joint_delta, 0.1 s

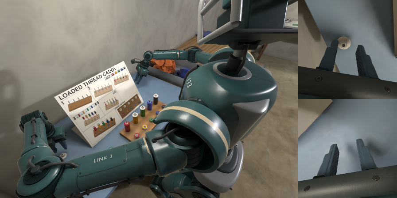R joints 70 43 -77 73 91 -62 -34, 596 -220 60, 24 39 -89, 85 -52 0, 34. L joints 80 54 -92 69 89 -78 -16, 536 405 53, 1 -2 -100, -51 -86 1, 34. Torso joints 401. Base. Camera 13 424 656, 44 -60 -67, -81 -59 0

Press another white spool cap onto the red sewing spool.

R500501500502500500501500 L490433503395500499458500 B500500500
